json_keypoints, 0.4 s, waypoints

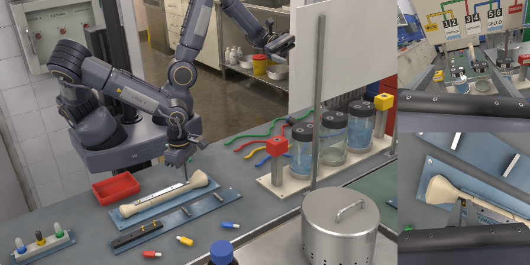R 422 -11 53, 0 -1 -100, 50 -87 1, 8. L 318 544 299, 100 -4 -8, -6 -96 -27, 110. Base. Camera 1340 -429 741, -78 41 -47, 51 86 -9
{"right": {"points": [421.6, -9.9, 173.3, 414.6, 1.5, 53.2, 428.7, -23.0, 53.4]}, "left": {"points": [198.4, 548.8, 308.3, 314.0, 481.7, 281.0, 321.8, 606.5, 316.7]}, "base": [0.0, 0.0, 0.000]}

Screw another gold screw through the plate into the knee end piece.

{"right": {"points": [421.0, -10.1, 172.7, 418.6, -1.0, 52.6, 424.8, -20.1, 52.7]}, "left": {"points": [198.4, 548.7, 308.2, 314.1, 481.7, 280.9, 321.8, 606.4, 316.8]}, "base": [-0.1, 0.0, 0.000]}
